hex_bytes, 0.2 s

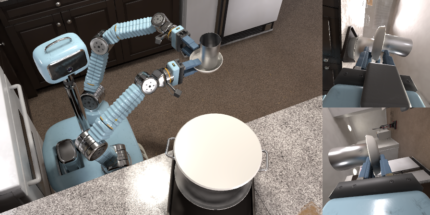R 110 1067 989, 89 8 45, -7 100 -3, 25. L 105 1067 1067, 61 1 -79, 0 -100 0, 44. Camera 2223, -2 81 59, 100 3 0

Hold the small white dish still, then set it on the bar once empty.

7FE7F17F97A88027F7C178008008D9800800800893
